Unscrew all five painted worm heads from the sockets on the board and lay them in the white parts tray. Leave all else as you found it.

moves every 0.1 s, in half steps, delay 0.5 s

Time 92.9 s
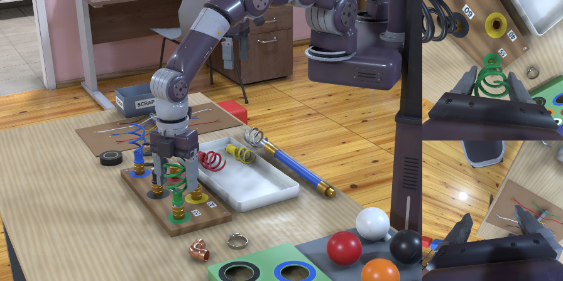C523 R515655758500600500451500413094e562545760 L474670591500600500583500444067e517575630

L502496501500624500500
L504498501502624501500
L504498501502622501500
L502496501499624502500
L502496501499624502500
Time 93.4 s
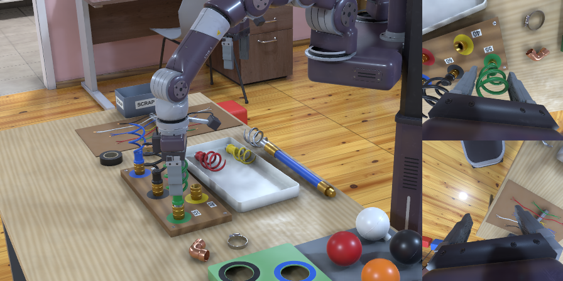C523 R515655758500600500451500413094e562545760 L474670591500600500486500401067e517575630

L504498501499622502500
L504498501502624501500
L502498501500614500482
L502498501500570500500
L504496501500514500500
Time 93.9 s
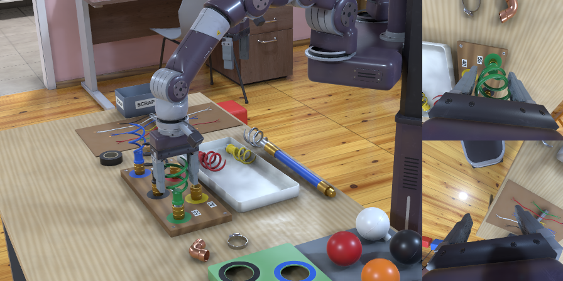C523 R515655758500600500451500413094e562545760 L474670591500600500405500470067e517575630

L504496499500450500500
L504496499500402500500
L504496499500380500500
L504496499500376500500
L504496499498378499500
